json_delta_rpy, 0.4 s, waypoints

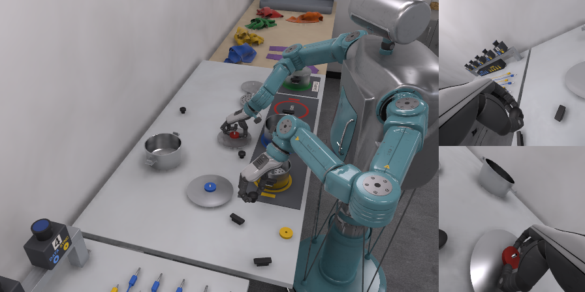R 489 -228 864, 1 0 -100, 97 -25 0, 21, tips 16 21 107, 17 71 107, 6 44 66. L 441 296 1037, 0 0 -100, -87 -50 0, 22, tips 15 -28 124, 21 -64 126, 4 -65 126. Base. Camera 511 1084 1796, 3 -80 -60, -100 -3 0

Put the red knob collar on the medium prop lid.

{"right": {"position": {"x": 0.2, "y": 0.0, "z": -1.0}, "rotation": {"roll": 0.0, "pitch": 0.1, "yaw": 0.0}, "grip": 0.27, "thumb": {"thumb_x": -1.1, "thumb_y": -3.6, "thumb_z": 0.0}, "index": {"index_x": -0.5, "index_y": 3.3, "index_z": -0.2}, "middle": {"middle_x": 0.0, "middle_y": 0.1, "middle_z": 0.0}}, "left": {"position": {"x": -0.1, "y": -0.3, "z": -0.4}, "grip": 0.07, "thumb": {"thumb_x": 0.4, "thumb_y": -13.2, "thumb_z": -3.1}, "index": {"index_x": -0.8, "index_y": 9.9, "index_z": -2.9}, "middle": {"middle_x": 0.0, "middle_y": 5.2, "middle_z": -1.9}}, "base": {"forward": 0.0, "left": 0.1, "turn_left": 0.0}}
